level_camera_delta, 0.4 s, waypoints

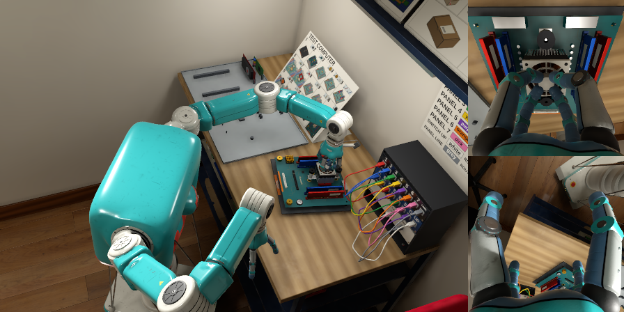R 103 1084 642, 0 100 -1, -5 1 100, 126, tips 0 -73 123, 72 0 123, 0 72 123, -72 0 123. L 411 1215 1086, 1 100 -2, 77 -2 -64, 15, tips 0 15 122, 14 0 123, 0 -14 123, -15 0 123. Base. Camera 1326, 4 73 68, 100 -5 0

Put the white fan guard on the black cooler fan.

R500500500r500500500 L500514501500500500485t500486492i478500486m500522487r523500486 B500500500
